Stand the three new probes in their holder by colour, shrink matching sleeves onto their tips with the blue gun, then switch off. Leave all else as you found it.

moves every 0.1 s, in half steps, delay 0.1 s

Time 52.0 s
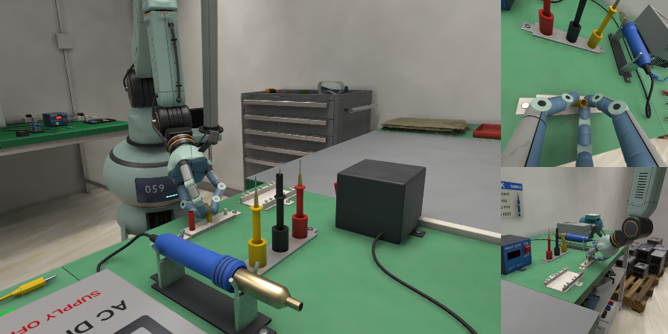C515 R474564407533561428409500458006t500483647i506503646m493504646e445441466

R500486500
R500472500
R504456494500500504500
R508448488498500510500i494496497
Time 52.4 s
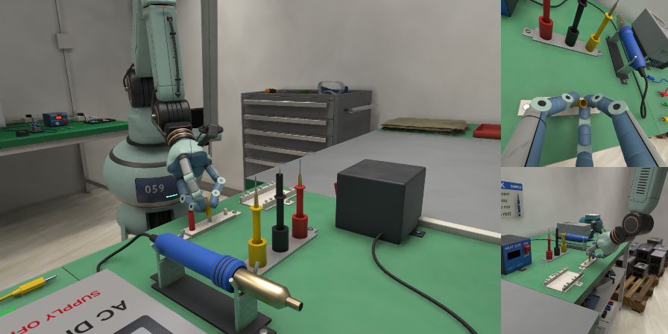C515 R474560407533561428409500458006t500483647i506503646m493504646e444438469

R514448477498498516500
R521454467499496522500
R522456460501496523500
R522458460503498518500
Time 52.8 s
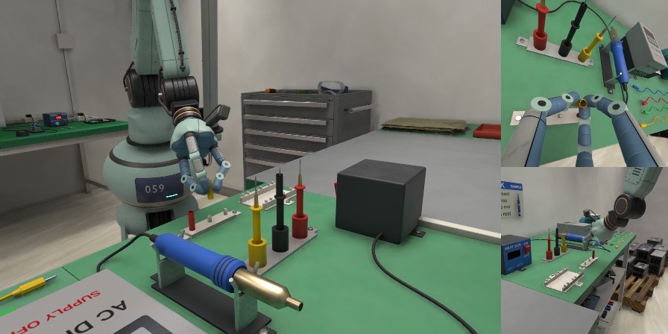C515 R477549401526564428411487457006t500483647i505503646m492504646e442431478

R522458460506496515500
R522458460507494510500
R523458458509492505500
R521460456510490502500
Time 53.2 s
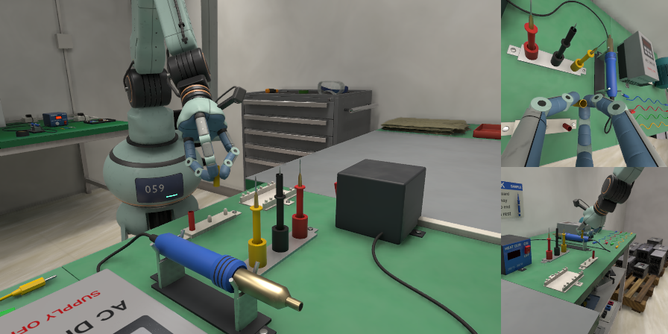C515 R482540392522570432414481453006t500483647i505503646m492504646e441428482

R519460457510488498500
R520460459508486494500
R518464460508486492500
R516468465505486491500m505494496
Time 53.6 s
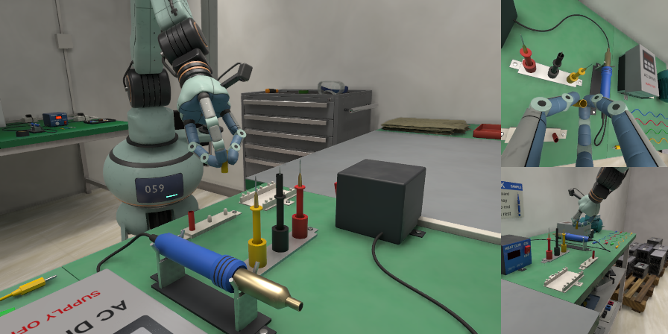C515 R486532383530574440418487444006t500483647i505503646m492504646e439428481

R512474473501488491500
R508482483500492494500
R503492492500496496500
hold
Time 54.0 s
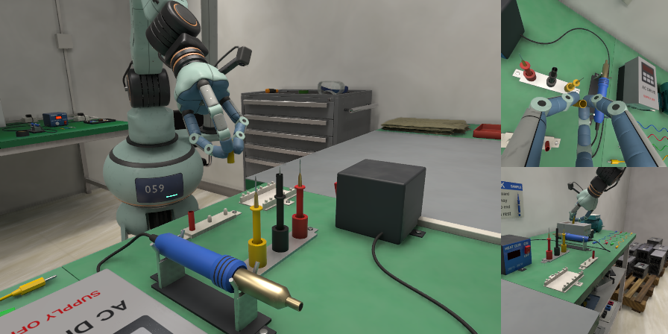C515 R488528378538573443422492438006t500483647i505503646m492504646e438430479

hold
hold
R505500496
R508500492
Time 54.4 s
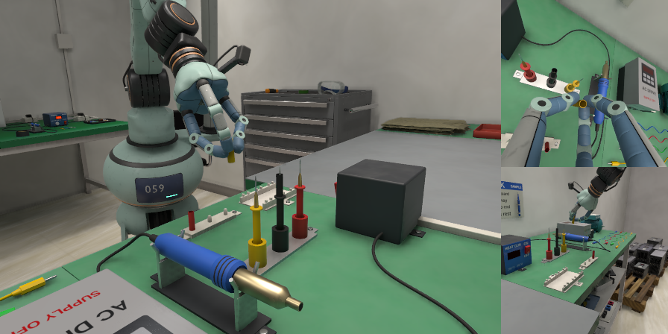C515 R488528378539573443422493437006t500483647i505503646m492504646e438430478

R513500484503498501500
R518500477
R524500470501498502500
R526500469501498502500
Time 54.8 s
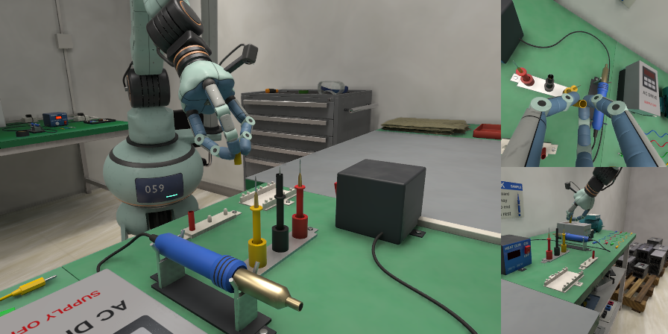C515 R492528374539574445423493436006t500483647i505503646m492504646e439432476

R526500469502500504500
R523502473500500504500
R516510482
R509518492
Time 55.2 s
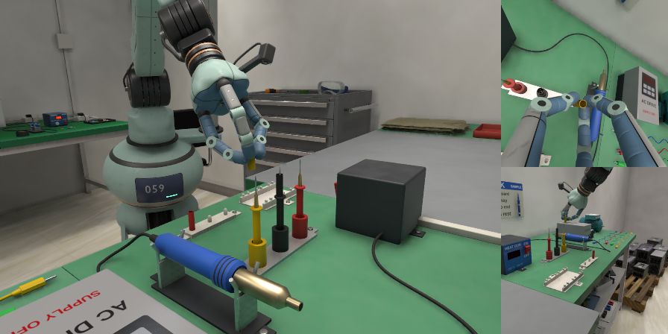C515 R497528368537575446424491436006t500483647i505503646m492504646e443436471

R505520496i495496496m506495497
R501524497
R499524498
R498524501
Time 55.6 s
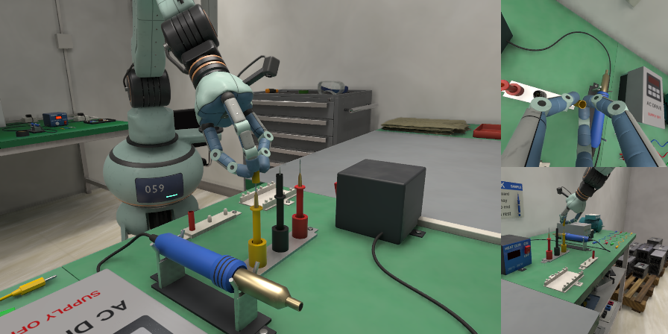C515 R498533367537575445424491436005t500483647i505503645m492504647e444438468

R498524501
R500522500
R500522500
R500522500
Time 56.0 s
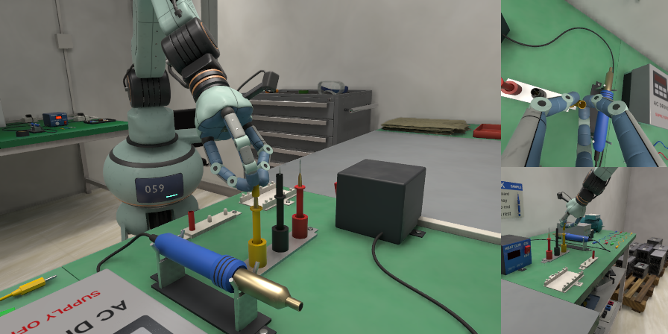C515 R497538367537575445424491436005t500483647i505503645m492504647e445440466

R500522500
R500518500
hold
hold
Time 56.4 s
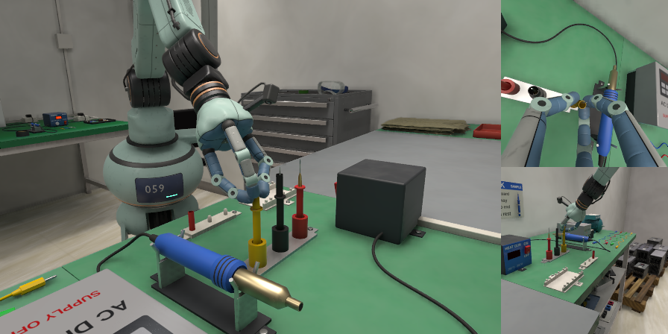C515 R497542367537575445424491436006t500483647i505503645m492504647e446442465

hold
Rt500504499i498498499m503497499
Rt500499500i499500500m501500500
Rt500498500i502501500m498501500
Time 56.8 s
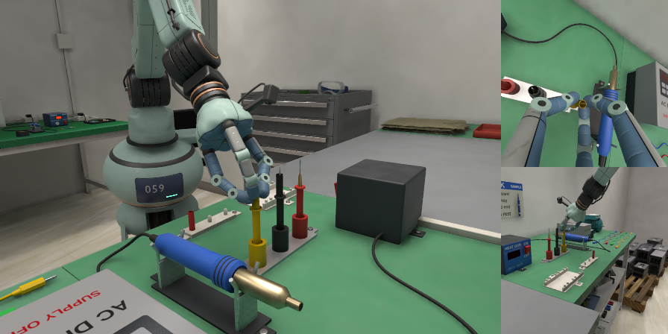C515 R497542367537575445424491436006t500482647i505503646m492504647e446442465

Rt500496500i504502500m496502500
Rt500491499i513507500m487507499
Rt500491500i513507501
Rt500497500i511506501m491506500
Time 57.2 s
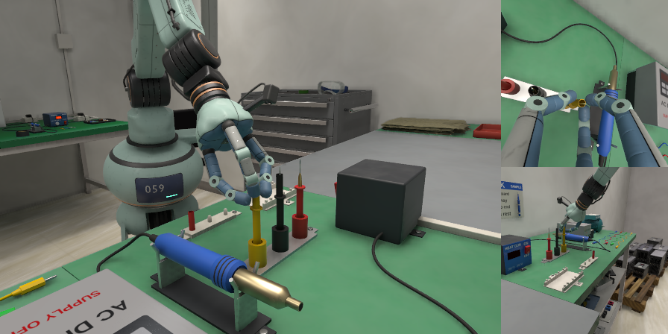C515 R497542367537575445424491436020t500476647i512507646m485508647e446442465

Rt500503500m496503500
R499500503i503502500m499501500
R495498509
R486494519
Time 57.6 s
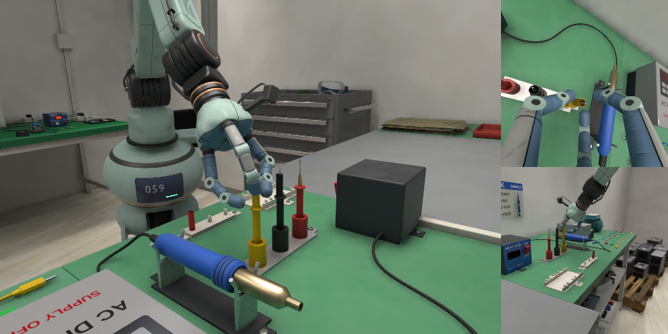C515 R497542367537575445424491436031t500476647i520511646m479512646e446442465

R478490529501502502500
R470494537500506504500
R463502540497514508500
R462514538495518509500
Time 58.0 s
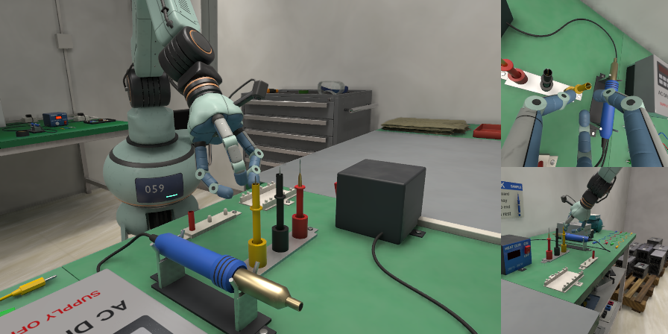C515 R492541374534575444422489439031t500477647i520512646m479512646e444438469

R465520530494518507500
R465522526492518506500
R467522525490514502500
R470520526490512498500
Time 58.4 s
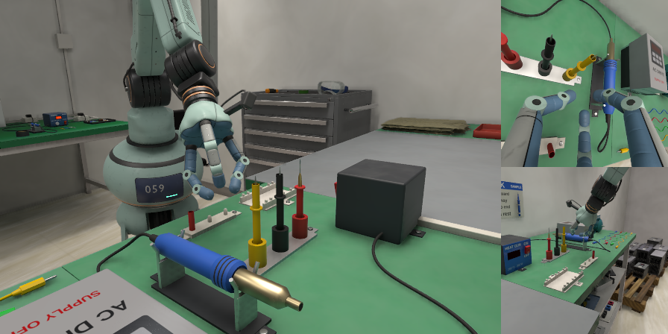C515 R484544380522573436415482450031t500477647i521512646m479512646e443434473

R468520527491512495500
R467520525492512492500
R467520525492510491500
R469520524493508488500
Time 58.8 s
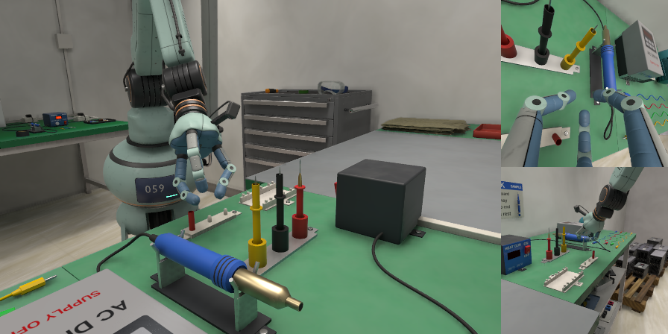C515 R477548386519568429410483459031t500477647i521512646m479512646e443434474

R470522526496508484500
R470520526497506482500
R473518522499506481500
R479514518499504483500
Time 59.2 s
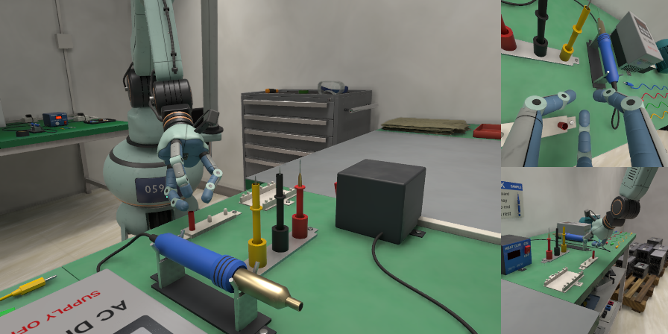C515 R471552391524562426407493464031t500477647i521512646m479512646e441434473

R485508511499502487500
R492506506
R497504503501500497500
hold
